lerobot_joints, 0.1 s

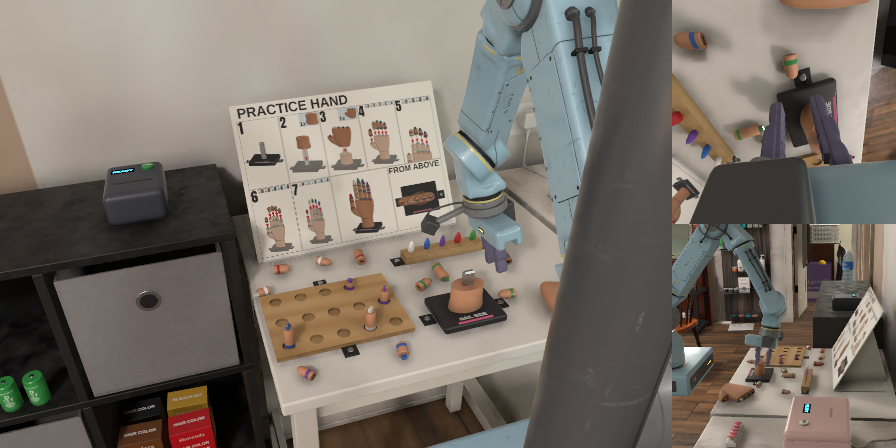R joints 3 31 -7 121 -25 41 85, 454 -95 76, -14 -18 -97, -99 6 13, 25. Torso joints 471. Base. Camera -216 359 608, 83 -23 -51, -28 -96 -3
{"j1.pos": 2.8, "j2.pos": 31.1, "j3.pos": -6.8, "j4.pos": 121.3, "j5.pos": -24.6, "j6.pos": 40.8, "j7.pos": 85.2, "grip.pos": 34, "t1.pos": 471.4, "forward.pos": 0.0, "left.pos": 0.0, "turn_left.pos": 0.0}

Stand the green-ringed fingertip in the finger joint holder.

{"j1.pos": -1.9, "j2.pos": 33.9, "j3.pos": -11.9, "j4.pos": 122.4, "j5.pos": -29.0, "j6.pos": 37.6, "j7.pos": 91.3, "grip.pos": 34, "t1.pos": 471.5, "forward.pos": 0.0, "left.pos": -0.1, "turn_left.pos": 0.0}
